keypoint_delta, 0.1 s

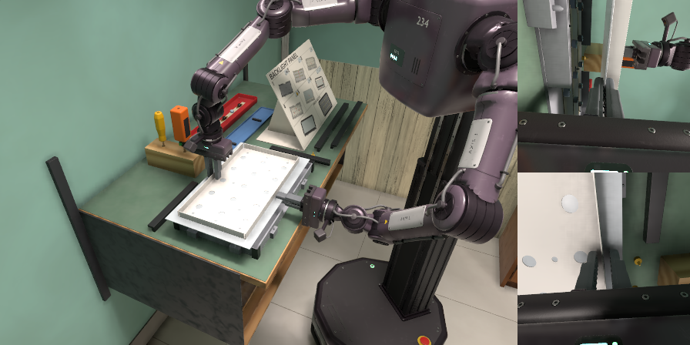R -138 673 909, 0 100 0, -90 0 43, 15. L 56 687 815, -90 0 44, 0 -100 0, 1. Base. Camera 755, -1 59 81, 100 1 0

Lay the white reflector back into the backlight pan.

R500499499487500507514500494 L500501500500501500500492500
